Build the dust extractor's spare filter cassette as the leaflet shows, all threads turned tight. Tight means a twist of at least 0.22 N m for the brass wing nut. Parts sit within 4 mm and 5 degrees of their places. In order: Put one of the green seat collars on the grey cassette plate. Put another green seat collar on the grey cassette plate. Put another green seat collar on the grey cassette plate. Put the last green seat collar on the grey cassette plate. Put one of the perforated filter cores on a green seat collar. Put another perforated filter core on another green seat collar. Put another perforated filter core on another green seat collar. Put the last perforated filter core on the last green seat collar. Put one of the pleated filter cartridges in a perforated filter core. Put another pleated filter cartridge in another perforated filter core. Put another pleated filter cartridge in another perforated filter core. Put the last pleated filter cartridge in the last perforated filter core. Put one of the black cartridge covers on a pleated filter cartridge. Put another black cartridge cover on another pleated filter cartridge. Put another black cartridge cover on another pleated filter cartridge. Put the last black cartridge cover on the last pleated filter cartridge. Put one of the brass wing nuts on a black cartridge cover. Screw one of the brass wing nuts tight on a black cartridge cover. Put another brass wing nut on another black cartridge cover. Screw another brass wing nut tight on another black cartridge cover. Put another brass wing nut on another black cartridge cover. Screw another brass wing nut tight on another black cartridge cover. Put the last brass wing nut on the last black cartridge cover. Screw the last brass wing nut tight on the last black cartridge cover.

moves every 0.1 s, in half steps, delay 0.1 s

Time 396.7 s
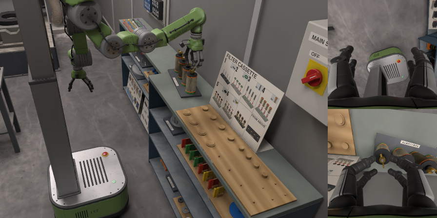C534 R538669599500600500456500590028t518478647i518522647m482521646r482479647e474622559 L361754671500600500600500499126t518574647i518426647m482426647r482574647e389666604

R500500498500498500500t500503500i500497500m500498500r500503500
R498502498500494500500t500505500i500494500m500495500r500506500
R498506498500490500500t500505500
R498510498500484500500t500504500i500495500m500495500
R498510498502480500500t500503499i500495498m500496499r500505498
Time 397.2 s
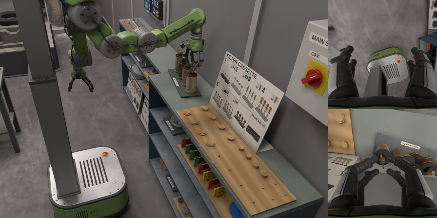C534 R538671599500600499449501586015t518484647i518516647m482516646r482484647e474622559 L361754671500600500600500499126t518574647i518426647m482426647r482574647e389666604

R498510498502482500500t500508497i500488495m500489496r500512495
R500512498500488498500t500501500i500500501m500499500r500501500
R500518498500494498500i500503501r500497501
R498522498i500506502
R498516498t500498501r500497501
